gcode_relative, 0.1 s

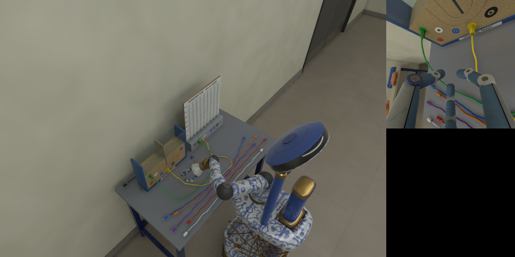R 528 244 146, 55 58 -61, -37 -48 -79, 27, tips 0 -21 147, 19 11 146, -19 11 146. Base. Camera -269 986 1768, 47 -50 -72, -75 -66 -3

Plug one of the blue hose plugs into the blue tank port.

G91 G1 X-10.4 Y26.2 Z-3.7 A-1.0 B0.6 C3.5 S27.1
